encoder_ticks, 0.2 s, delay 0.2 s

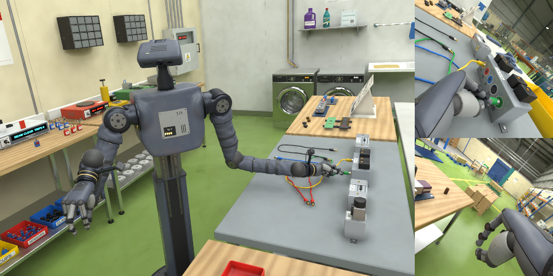R joints 8 30 13 132 7 -91 29, 491 -410 244, 33 -14 -93, 81 -47 35, 19, tips 11 23 124, 20 37 119, 4 78 126, -10 41 60, -22 40 54. L joints -10 12 45 87 -54 -43 154, 299 741 53, 64 70 -31, 73 -68 0, 0, tips 14 -46 123, 23 -44 124, 6 -54 127, -10 -42 58, -21 -41 53. Torso joints 791. Base. Camera 1407 -350 778, -88 34 -33, 38 92 -8
2140,2384,2200,3551,2128,1013,2383,19,11,23,124,20,37,119,4,78,126,-10,41,60,-22,40,54,1939,2190,2561,3036,1432,1562,3802,0,14,-46,123,23,-44,124,6,-54,127,-10,-42,58,-21,-41,53,791,0,0,2048

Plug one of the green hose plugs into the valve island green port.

2146,2383,2192,3549,2122,1011,2385,19,11,23,124,20,38,119,4,78,125,-10,41,60,-21,40,54,1935,2199,2556,3030,1433,1564,3814,0,16,-55,120,21,-42,123,6,-43,122,-10,-41,61,-21,-40,55,791,0,0,2048
